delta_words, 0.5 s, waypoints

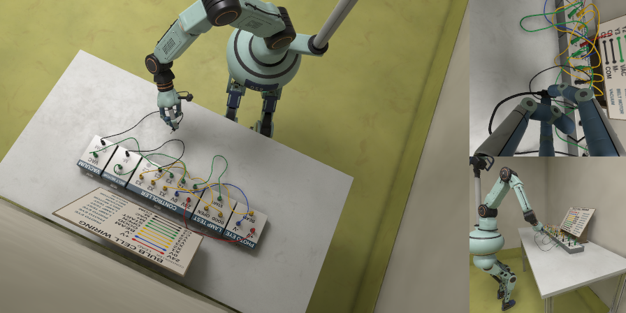R -71 1409 565, 24 71 -66, -80 -25 -55, 17, tips 0 27 99, 11 2 142, -11 3 143. Base. Camera 1531, 11 95 30, 99 -11 0

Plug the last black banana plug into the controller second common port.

R left 9 up 11 near 8 tipaway 1 cw 19 tipright 13 close 15t500500500i486498493m514497492
